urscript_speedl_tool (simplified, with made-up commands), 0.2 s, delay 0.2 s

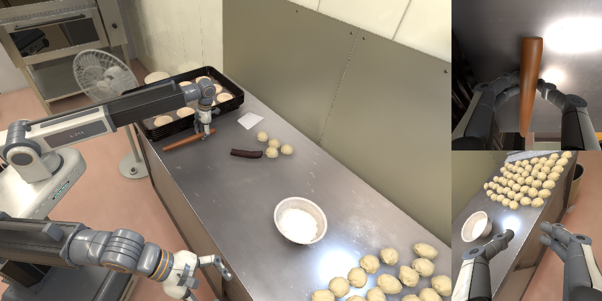R -7 652 192, 77 63 -10, -36 30 -88, 41, tips 0 -30 146, 12 29 146, -12 29 146. L -110 834 919, -14 99 -8, 49 0 -87, 20, tips 0 22 144, 12 -15 147, -12 -16 145. Camera 854, 0 72 70, 100 0 0

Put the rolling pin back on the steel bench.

right: speedl(in_tool([0.000, 0.000, 0.000, 0.00, 0.00, 0.00]), a=5)
right: rq_move(170)
right: set_thumb([0.000, 0.000, 0.000])
right: set_index([0.000, 0.000, 0.000])
right: set_middle([0.000, 0.000, 0.000])
left: speedl(in_tool([0.000, 0.000, 0.000, 0.00, 0.00, 0.00]), a=5)
left: rq_move(203)
left: set_thumb([0.000, 0.025, 0.005])
left: set_index([0.000, -0.018, 0.003])
left: set_middle([0.000, -0.023, 0.004])
